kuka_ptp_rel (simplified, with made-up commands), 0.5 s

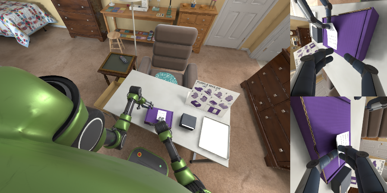R joints -46 -6 95 -6 -81 36, 439 48 822, 75 14 -64, 63 12 77, 0, tips 0 -8 145, 12 5 146, -12 6 147. L joints 10 2 93 8 -95 -89, 493 177 855, 14 -73 -67, -13 66 -74, 26, tips 0 22 145, 12 -21 147, -12 -21 147. Torso joints 698. Base. Camera 96 31 1690, 48 24 -84, 44 -90 0

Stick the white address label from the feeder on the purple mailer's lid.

L: PTP_REL {A1 -0.08, A2 0.04, A3 -0.11, A4 -0.01, A5 0.08, A6 0.07}
